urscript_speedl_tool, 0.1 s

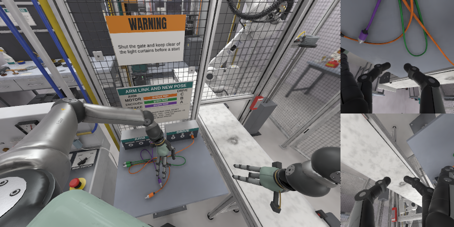R 376 554 193, 12 94 32, -93 0 36, 29, tips 0 -24 145, 23 98 133, 0 22 147, -23 98 133. L 5 681 342, 39 89 -24, 51 1 86, 29, tips 0 24 145, 23 -103 129, 0 -23 146, -23 -103 129. Base. Head 21 42. Camera 1639, 0 67 74, 100 0 0

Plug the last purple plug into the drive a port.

speedl(in_tool([0.000, 0.000, 0.000, 0.00, 0.00, 0.00]), a=5) # right
rq_move(197) # right
set_thumb([0.000, 0.000, 0.000]) # right
set_index([0.000, 0.000, 0.000]) # right
set_middle([0.000, 0.000, 0.000]) # right
set_ring([0.000, 0.000, 0.000]) # right
speedl(in_tool([0.014, -0.066, 0.003, 0.40, -0.04, 0.63]), a=5) # left
rq_move(196) # left
set_thumb([0.000, 0.000, 0.000]) # left
set_index([0.000, 0.000, 0.000]) # left
set_middle([0.000, 0.000, 0.000]) # left
set_ring([0.000, 0.000, 0.000]) # left
set_base([0.000, 0.000, 0.00])
set_head([0.00, 0.00])
